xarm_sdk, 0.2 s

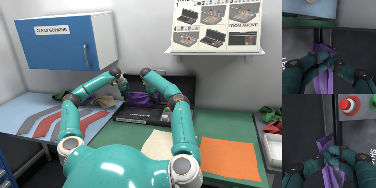R 740 54 133, 58 0 -81, -81 1 -58, 0, tips 0 -4 142, 12 7 145, -12 6 144. L 741 243 133, 58 -1 -81, 81 -1 59, 0, tips 0 4 142, 12 -9 145, -12 -7 145. Base. Camera -415 -303 698, 85 33 -42, 33 -94 -8
right.set_servo_cartesian([739.7, 53.7, 133.5, -144.5, 0.4, -90.4])
right.set_gripper_position(0)
right.move_thumb(0.0, -3.9, 142.0)
right.move_index(11.5, 7.2, 144.9)
right.move_middle(-11.5, 5.8, 144.1)
left.set_servo_cartesian([741.3, 243.4, 132.7, 144.2, 0.1, 89.1])
left.set_gripper_position(0)
left.move_thumb(0.0, 3.5, 142.0)
left.move_index(11.5, -9.0, 145.1)
left.move_middle(-11.5, -7.1, 145.2)
base.move(0.0, 0.0, 0.0)

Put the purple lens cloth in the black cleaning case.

right.set_servo_cartesian([731.0, 54.1, 123.3, -145.9, 0.4, -90.5])
right.move_thumb(0.0, 8.4, 134.9)
right.move_index(11.5, -5.7, 138.8)
right.move_middle(-11.5, -4.0, 139.2)
left.set_servo_cartesian([732.6, 243.8, 122.6, 145.6, 0.1, 89.1])
left.move_thumb(0.0, -8.8, 135.7)
left.move_index(11.5, 3.2, 139.8)
left.move_middle(-11.5, 5.0, 139.2)
base.move(0.1, 0.0, 0.0)
